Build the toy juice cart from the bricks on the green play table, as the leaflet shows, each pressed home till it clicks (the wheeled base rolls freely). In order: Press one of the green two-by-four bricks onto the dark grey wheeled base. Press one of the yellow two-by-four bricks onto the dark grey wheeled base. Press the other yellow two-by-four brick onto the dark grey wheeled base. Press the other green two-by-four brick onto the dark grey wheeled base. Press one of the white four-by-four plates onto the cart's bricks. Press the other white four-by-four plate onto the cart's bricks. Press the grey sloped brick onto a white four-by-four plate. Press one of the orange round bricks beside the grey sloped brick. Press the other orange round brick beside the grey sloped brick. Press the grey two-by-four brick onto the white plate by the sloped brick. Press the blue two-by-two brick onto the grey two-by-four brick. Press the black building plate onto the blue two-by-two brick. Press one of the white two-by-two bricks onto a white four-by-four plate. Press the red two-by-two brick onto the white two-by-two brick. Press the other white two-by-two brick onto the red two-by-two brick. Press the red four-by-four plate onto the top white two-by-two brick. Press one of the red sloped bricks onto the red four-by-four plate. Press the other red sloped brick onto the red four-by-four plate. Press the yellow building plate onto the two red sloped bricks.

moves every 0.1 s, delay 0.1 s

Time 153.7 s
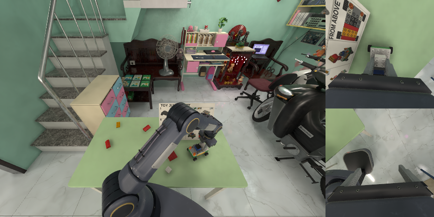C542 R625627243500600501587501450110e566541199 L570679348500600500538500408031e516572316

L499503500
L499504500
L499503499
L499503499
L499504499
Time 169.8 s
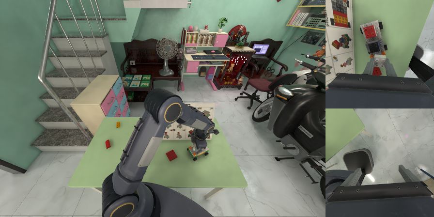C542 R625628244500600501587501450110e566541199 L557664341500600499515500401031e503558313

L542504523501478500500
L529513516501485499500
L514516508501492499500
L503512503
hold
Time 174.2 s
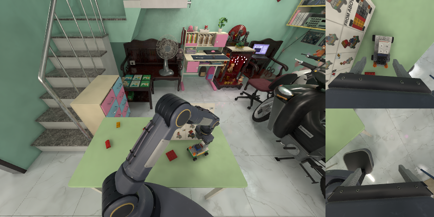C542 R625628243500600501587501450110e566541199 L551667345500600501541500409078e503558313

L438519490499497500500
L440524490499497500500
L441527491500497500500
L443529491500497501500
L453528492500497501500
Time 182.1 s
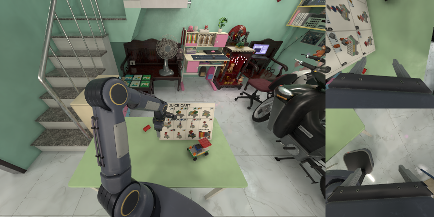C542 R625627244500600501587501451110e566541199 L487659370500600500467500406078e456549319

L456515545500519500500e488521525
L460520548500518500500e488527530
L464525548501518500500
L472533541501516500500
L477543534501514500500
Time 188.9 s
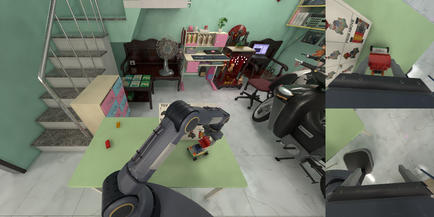C542 R625628243500600501587501450110e566541199 L574663350500600500538500407063e514568314

hold
L499501499
L499503499
L499503500
L499502500
L499503500
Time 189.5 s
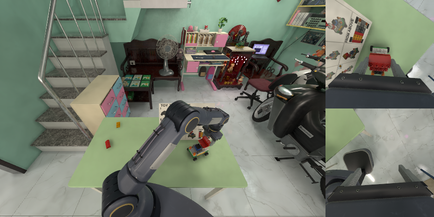C542 R625628243500600501587501450110e566541199 L574665350500600500538500407063e515569314

L499505499
L499510499e506505498
L498516499
L497517499
hold
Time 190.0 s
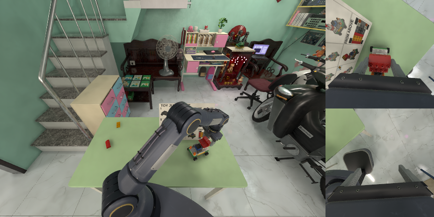C542 R625628244500600501587501451110e566541200 L575666351501600501538500407063e516570314

L497507498
L497502498
L497500499
hold
L498500499
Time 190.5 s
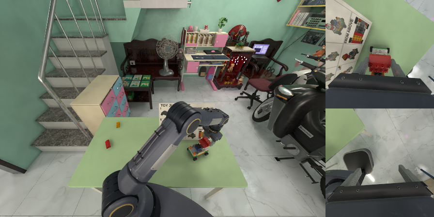C542 R625628244500600501587501450110e566541199 L574666350500600500538500407063e516569313

hold
L498500499500500500515
hold
hold
hold
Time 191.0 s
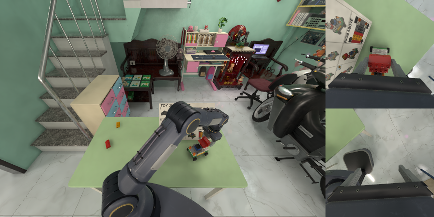C542 R625627243500600501587501450110e566541199 L574666350500600500538500407078e516569313

L500497500
L499488500
L497478500
L485469500
L471467501500499500500
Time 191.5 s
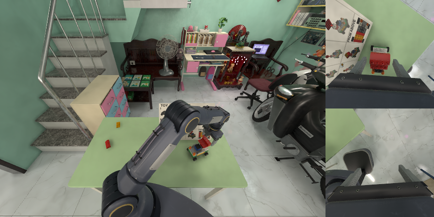C542 R625628243500600501587501450110e566541199 L572659350500600500538500407078e512565312

L453476502
L441489503
L436499503500499501500
L435503504500498501500
L435506503
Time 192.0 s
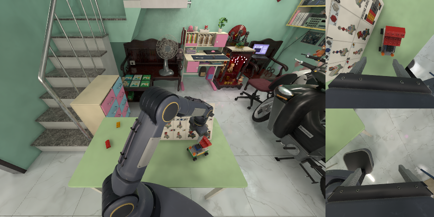C542 R625628243500600501587501451110e566541199 L544653352500600500540500408078e493551311

L435507504500498500500
L435508504
L435509504
L436510503499499500500
L436510503
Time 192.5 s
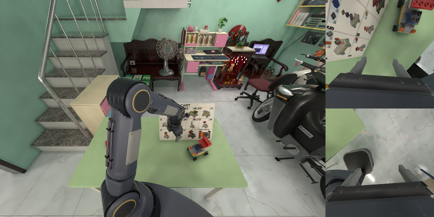C542 R625627244500600501587501450110e566541199 L510658354500600500542500409078e473545311

L436510503500498501500
L437511503
L437511503500498500500e475499499
L437512503
L438512503500499500500
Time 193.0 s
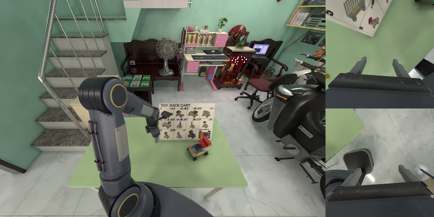C542 R625627244500600501587501450110e566541199 L474665356501600500544499410078e458544311

L437513503500499501500
L438513503
L437514504501498500500
L437514504
L438514503500498501500
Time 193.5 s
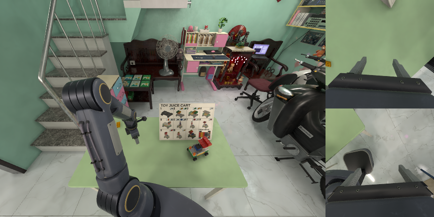C542 R625627243500600501587501451110e567541199 L445671358501600500547500411078e445548314

L438515503
L438515503500499500500
L438515503500499500500
L438516503
L440517504501499500500
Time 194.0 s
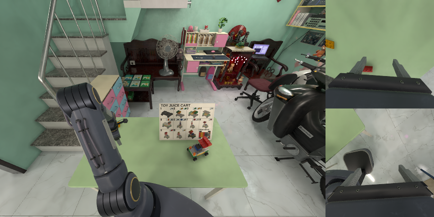C542 R625627243500600501587501450110e567541199 L414679359500600499548499412078e432556320

L440518503501498500500
L453516502
L466513501
L483507501
hold
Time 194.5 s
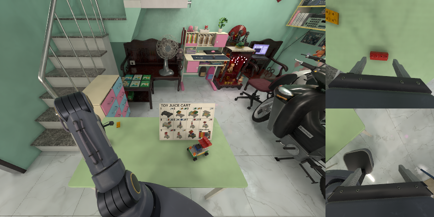C542 R625627243500600501587500450110e567541199 L392687361501600500549499413078e421566323

hold
hold
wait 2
L501499499
L502499499
hold
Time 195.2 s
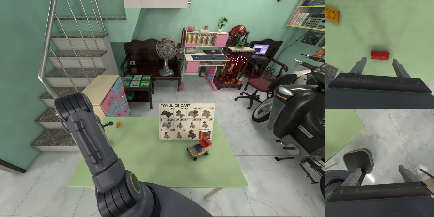C542 R625627243500600500587500450110e567541199 L392687361500600500550500413078e421566323

hold
hold
L500511499
L500522499
L500524499
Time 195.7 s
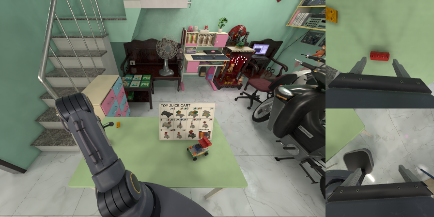C542 R625627243500600501587500451110e567541199 L392693361500600500550500413078e420569325

L500517499
L500507500
L500502499
hold
hold
L500499500500500500474
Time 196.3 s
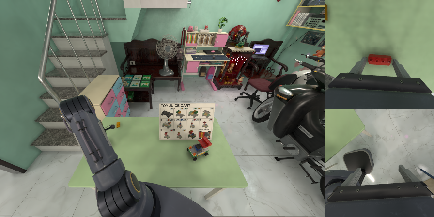C542 R625627243500600500587500450110e567541199 L392696361500600500550500413078e419572327

hold
hold
hold
hold
hold
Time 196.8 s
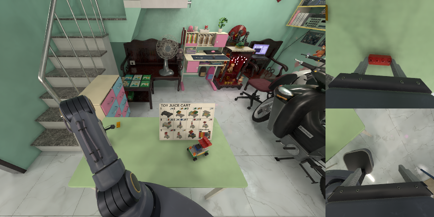C542 R625627243500600500587500450110e567541199 L392696361500600500550500413063e419572327

L501497499
L501488499
L505479499e511485495
L525477497
L547480496500501501500
